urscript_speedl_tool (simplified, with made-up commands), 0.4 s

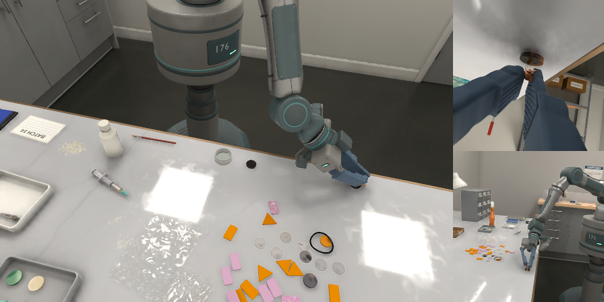R 331 533 400, 77 60 -24, 29 0 96, 7. Camera 563, 1 75 67, 100 -2 0

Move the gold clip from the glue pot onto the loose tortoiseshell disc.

speedl(in_tool([0.001, 0.000, 0.003, 0.00, 0.00, 0.00]), a=5)
rq_move(205)
